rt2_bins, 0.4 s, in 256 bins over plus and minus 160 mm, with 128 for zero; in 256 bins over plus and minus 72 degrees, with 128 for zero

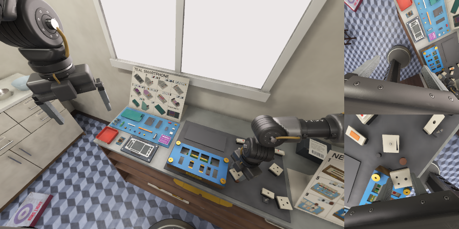R 385 -275 904, 0 0 -100, -91 -41 0, 46. L 381 259 1266, 0 0 -100, 48 -88 0, 110. Base. Camera 131 5 1536, 69 4 -73, 6 -100 0

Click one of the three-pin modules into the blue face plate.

0 160 189 128 128 128 208 168 128 128 128 128 128 128 0 128 128 128
